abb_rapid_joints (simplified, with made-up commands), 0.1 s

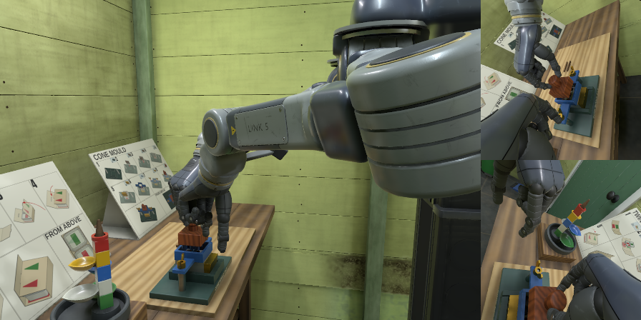R joints 25 68 -91 99 58 -56 17, 436 55 160, 0 0 -100, 50 87 0, 12, tips 15 27 124, 15 65 125, 6 45 63, -10 42 56, -22 42 51. L joints 84 81 -107 128 75 -45 -6, 348 184 175, 0 0 -100, -64 77 0, 39, tips 15 -9 124, 15 -84 125, 6 -43 74, -10 -40 66, -21 -39 59. Torso joints 659. Base. Camera 166 764 427, 21 -96 -18, -98 -22 -1
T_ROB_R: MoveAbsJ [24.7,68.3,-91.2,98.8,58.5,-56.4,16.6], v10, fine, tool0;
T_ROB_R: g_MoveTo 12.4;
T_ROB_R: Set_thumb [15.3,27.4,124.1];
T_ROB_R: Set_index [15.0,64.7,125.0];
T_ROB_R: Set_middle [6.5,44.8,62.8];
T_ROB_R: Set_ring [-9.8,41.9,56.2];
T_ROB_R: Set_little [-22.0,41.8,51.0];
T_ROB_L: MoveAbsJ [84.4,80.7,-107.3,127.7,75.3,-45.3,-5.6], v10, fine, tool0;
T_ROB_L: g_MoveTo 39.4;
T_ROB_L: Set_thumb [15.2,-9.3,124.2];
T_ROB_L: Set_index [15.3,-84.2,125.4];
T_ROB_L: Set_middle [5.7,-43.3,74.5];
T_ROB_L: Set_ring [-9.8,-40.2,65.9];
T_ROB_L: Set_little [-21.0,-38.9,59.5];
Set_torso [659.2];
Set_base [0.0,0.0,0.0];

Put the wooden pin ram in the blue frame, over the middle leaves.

T_ROB_R: MoveAbsJ [24.7,67.5,-91.7,98.3,57.8,-55.8,16.3], v80, fine, tool0;
T_ROB_R: g_MoveTo 0.0;
T_ROB_R: Set_thumb [17.3,48.6,117.3];
T_ROB_R: Set_index [19.0,45.4,117.5];
T_ROB_R: Set_middle [6.4,44.9,62.8];
T_ROB_R: Set_ring [-10.7,42.6,55.5];
T_ROB_R: Set_little [-21.4,41.1,51.4];
T_ROB_L: MoveAbsJ [84.5,80.7,-107.3,127.7,75.2,-45.2,-5.6], v10, fine, tool0;
T_ROB_L: Set_thumb [15.4,-9.3,124.2];
T_ROB_L: Set_index [15.3,-84.4,125.4];
T_ROB_L: Set_middle [5.7,-43.3,74.6];
T_ROB_L: Set_ring [-9.9,-40.4,65.9];
T_ROB_L: Set_little [-20.7,-38.9,59.5];
Set_base [-0.1,0.0,0.0];
